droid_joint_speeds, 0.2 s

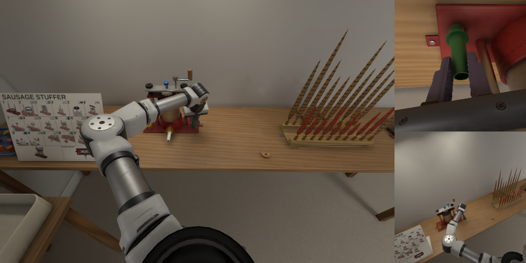R joints -45 95 99 90 108 70 114, 889 28 77, 41 11 -91, -27 96 0, 19. Torso joints 602. Base. Camera 251 1 616, 71 1 -70, 1 -100 0

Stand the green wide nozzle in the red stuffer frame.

[0.00, -0.02, 0.02, 0.00, 0.03, -0.02, -0.01, 0.71, 0.000, 0.000, 0.000, 0.00]
